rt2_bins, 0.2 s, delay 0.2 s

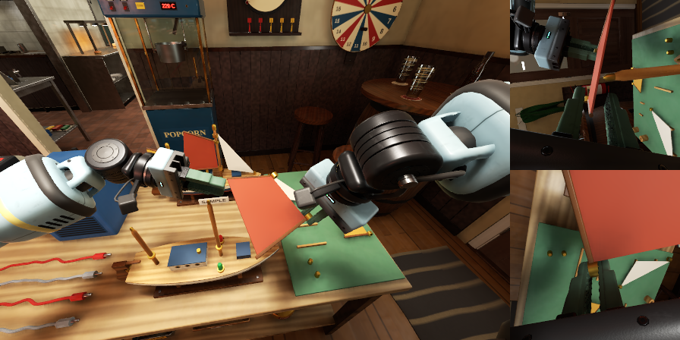R 406 -156 270, 29 17 -94, 82 47 34, 10. L 465 26 320, -22 -95 -24, 30 17 -94, 24. Base. Head -8 39. Camera 189 -11 585, 77 -10 -63, -13 -99 0

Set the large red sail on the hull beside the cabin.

0 128 128 128 128 128 128 239 125 114 124 128 128 128 199 128 128 128 128 128
